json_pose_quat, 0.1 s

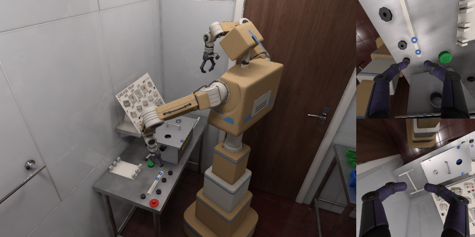R 349 -116 578, 0 0 -100, 9 100 0, 33, tips 0 -25 130, 0 24 130. L 281 427 131, 0 -18 -98, 99 14 -2, 34, tips 0 25 146, 0 -25 147. Base. Camera -549 1086 1173, 58 -60 -55, -71 -70 0
{"right": {"position": [0.349, -0.116, 0.578], "rotation": [0.000, 0.044, 0.999, 0.000], "gripper": 0.033, "thumb": [0.000, -0.025, 0.130], "index": [0.000, 0.024, 0.130]}, "left": {"position": [0.281, 0.427, 0.131], "rotation": [0.059, 0.652, 0.753, -0.066], "gripper": 0.034, "thumb": [0.000, 0.025, 0.146], "index": [0.000, -0.025, 0.147]}, "base": [0.000, 0.000, 0.000]}

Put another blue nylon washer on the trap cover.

{"right": {"position": [0.349, -0.117, 0.578], "gripper": 0.032}, "left": {"position": [0.274, 0.454, 0.088], "rotation": [0.082, 0.680, 0.724, -0.082], "gripper": 0.035, "thumb": [0.000, 0.026, 0.146], "index": [0.000, -0.026, 0.147]}}
